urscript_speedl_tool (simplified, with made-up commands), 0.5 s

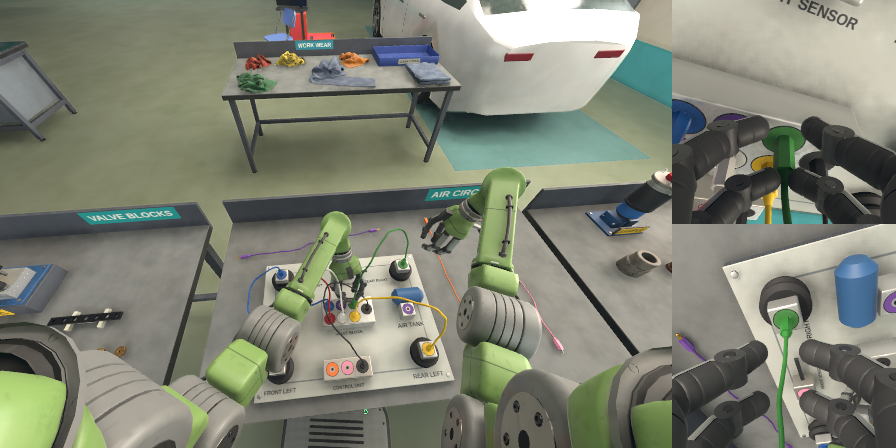R 286 611 423, -35 93 5, -13 0 -99, 19, tips 19 -17 147, 18 18 147, -18 18 146, -18 -18 146. L 46 743 312, 18 91 -37, 91 -2 40, 19, tips 18 18 147, 18 -17 146, -18 -9 145, -18 11 145. Base. Camera 832, 0 78 63, 100 0 0

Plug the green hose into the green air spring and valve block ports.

right: speedl(in_tool([0.001, 0.000, 0.001, 0.00, 0.00, 0.00]), a=5)
right: rq_move(217)
right: set_thumb([0.000, 0.000, 0.000])
right: set_index([0.000, 0.000, 0.000])
right: set_middle([0.000, 0.000, 0.000])
right: set_ring([0.000, 0.000, 0.000])
left: speedl(in_tool([-0.003, 0.007, -0.018, -0.02, -0.02, 0.01]), a=5)
left: rq_move(217)
left: set_thumb([0.000, 0.000, 0.000])
left: set_index([0.000, 0.000, 0.000])
left: set_middle([0.000, 0.000, -0.005])
left: set_ring([0.000, 0.002, 0.001])
set_base([0.000, 0.000, 0.000])
